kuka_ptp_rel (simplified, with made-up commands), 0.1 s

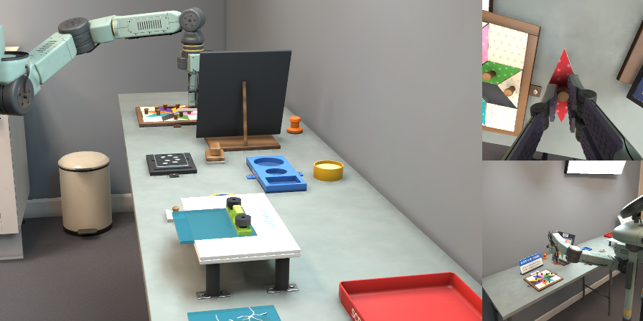R joints -61 108 85 83 73 97 -35, 762 170 95, 0 -1 -100, 21 -98 1, 12. Torso joints 605. Base. Camera 391 -1992 589, 22 93 -30, 97 -23 1

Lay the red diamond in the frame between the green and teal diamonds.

PTP_REL {A1 -1.18, A2 0.45, A3 0.13, A4 0.17, A5 -0.30, A6 0.00, A7 -3.15}
GRIP(0.2)
